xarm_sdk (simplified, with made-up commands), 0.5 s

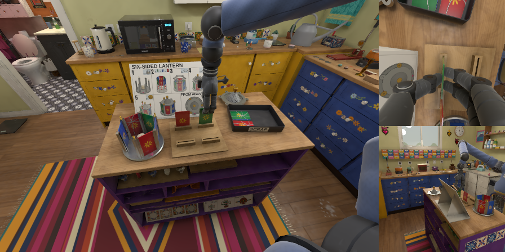R 697 -210 122, 0 0 -100, -100 3 0, 0, tips 0 -8 176, 15 11 177, -15 11 177. Camera 138 -21 554, 72 -13 -68, -18 -98 0
arm.set_servo_cartesian([696.8, -209.6, 121.9, -179.8, -0.1, -91.8])
arm.set_gripper_position(0)
arm.move_thumb(0.0, -8.3, 175.7)
arm.move_index(15.2, 10.6, 177.3)
arm.move_middle(-15.2, 10.9, 176.9)

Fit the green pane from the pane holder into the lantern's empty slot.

arm.set_servo_cartesian([692.2, -197.2, 196.2, -179.9, 0.1, -92.7])
arm.move_thumb(0.0, 19.6, 158.9)
arm.move_index(15.2, -11.6, 166.2)
arm.move_middle(-15.2, -10.9, 166.7)
